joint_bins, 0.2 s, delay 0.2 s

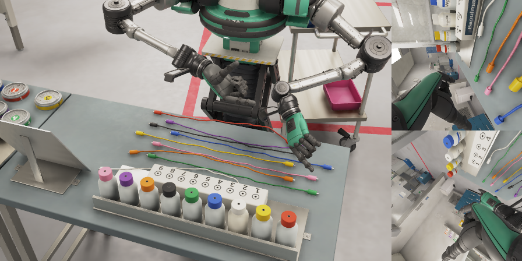R joints 91 32 -93 98 -51 5 -42, 534 141 381, 30 81 50, 17 47 -87, 72, tips 15 -12 123, 15 105 124, 6 43 75, -10 40 67, -21 39 60. L joints 48 63 -72 121 4 -94 39, 451 349 105, 3 77 -64, -100 4 0, 72, tips 15 12 123, 15 -105 124, 6 -44 75, -10 -40 66, -21 -39 59. Torso joints 335. Base. Camera 1528 374 1072, -72 -27 -64, -33 94 -3

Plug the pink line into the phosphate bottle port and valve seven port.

138 125 113 141 173 73 191 191 128 128 128 128 128 128 128 128 128 128 128 128 128 128 128 129 128 128 128 129 128 127 191 128 128 128 128 128 128 128 128 128 128 128 128 128 128 128 127 128 128 128
